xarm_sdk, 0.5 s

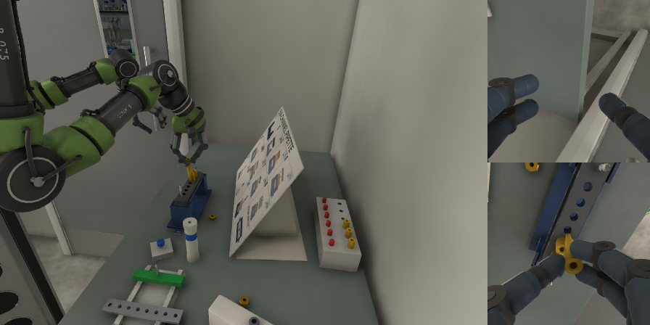R 370 -105 168, -3 6 -100, -96 28 5, 4, tips 0 -11 145, 12 10 147, -12 12 147. L 386 199 166, 50 -19 -85, -56 67 -48, 50, tips 0 34 146, 12 -33 147, -12 -33 147. Base. Camera 74 -750 533, 53 70 -47, 80 -60 2
right.set_servo_cartesian([369.8, -105.2, 168.2, 177.2, 2.9, -106.2])
right.set_gripper_position(30)
right.move_thumb(0.0, -10.8, 145.4)
right.move_index(11.5, 9.5, 146.9)
right.move_middle(-11.5, 12.0, 146.5)
left.set_servo_cartesian([385.7, 198.5, 166.1, -150.5, 13.3, -132.8])
left.set_gripper_position(337)
left.move_thumb(0.0, 34.3, 145.8)
left.move_index(11.5, -32.8, 146.7)
left.move_middle(-11.5, -32.8, 146.7)
base.move(0.0, 0.0, 0.0)

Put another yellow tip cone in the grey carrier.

right.set_servo_cartesian([371.8, -106.0, 159.7, 176.0, 0.8, -106.3])
right.set_gripper_position(0)
right.move_thumb(0.0, -6.6, 143.9)
right.move_index(11.5, 6.3, 145.5)
right.move_middle(-11.5, 8.4, 145.1)
left.set_servo_cartesian([385.5, 198.5, 166.1, -150.5, 13.3, -132.8])
left.set_gripper_position(339)
left.move_thumb(0.0, 34.6, 145.8)
left.move_index(11.5, -33.1, 146.8)
left.move_middle(-11.5, -33.1, 146.8)
base.move(0.0, 0.1, 0.0)
